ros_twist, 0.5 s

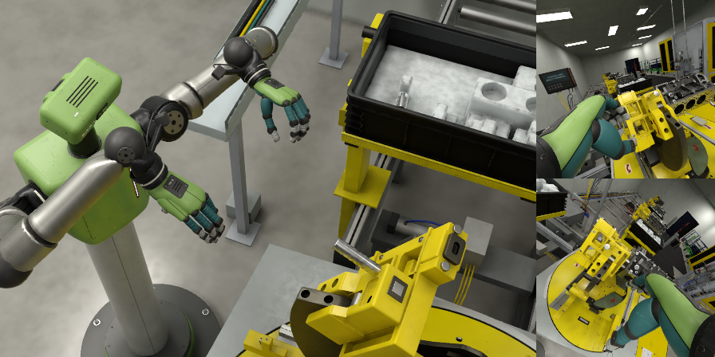R 462 0 1465, 0 0 -100, 92 39 0, 96, tips 15 -12 123, 21 106 124, 4 106 125, -13 107 122, -28 104 102. L 398 322 1386, 55 -32 -77, -83 -28 -48, 37, tips 15 -23 124, 21 -73 125, 4 -76 125, -12 -75 122, -27 -77 109. Camera 1139 -422 2678, -43 40 -81, 70 71 -2

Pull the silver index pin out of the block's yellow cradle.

right_twist: {linear: {x: 0.000, y: 0.000, z: 0.000}, angular: {x: 0.00, y: 0.00, z: 0.00}}
right_gripper: {position: 0.096}
right_thumb: {thumb_x: 0.000, thumb_y: 0.000, thumb_z: 0.000}
right_index: {index_x: 0.000, index_y: 0.000, index_z: 0.000}
right_middle: {middle_x: 0.000, middle_y: 0.000, middle_z: 0.000}
right_ring: {ring_x: 0.000, ring_y: 0.000, ring_z: 0.000}
right_little: {little_x: 0.000, little_y: 0.000, little_z: 0.000}
left_twist: {linear: {x: 0.180, y: -0.034, z: -0.066}, angular: {x: -0.22, y: -0.63, z: -0.26}}
left_gripper: {position: 0.041}
left_thumb: {thumb_x: -0.001, thumb_y: 0.032, thumb_z: 0.005}
left_index: {index_x: 0.000, index_y: -0.015, index_z: 0.002}
left_middle: {middle_x: 0.000, middle_y: -0.004, middle_z: 0.001}
left_ring: {ring_x: 0.000, ring_y: 0.000, ring_z: 0.000}
left_little: {little_x: 0.000, little_y: 0.000, little_z: 0.000}
